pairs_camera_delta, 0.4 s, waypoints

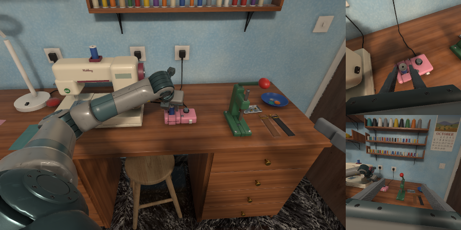R 365 17 386, -18 -54 82, 98 -7 18, 128. L -7 -33 861, 12 26 96, 98 11 -15, 41. Camera 573, 0 -79 -61

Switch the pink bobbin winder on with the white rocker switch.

R: position x=+0 y=+0 z=+0 rotation rx=+0.1 ry=+0.0 rz=+0.0 | L: position x=+52 y=+46 z=-38 rotation rx=-0.6 ry=-5.5 rz=-3.7 grip=-16
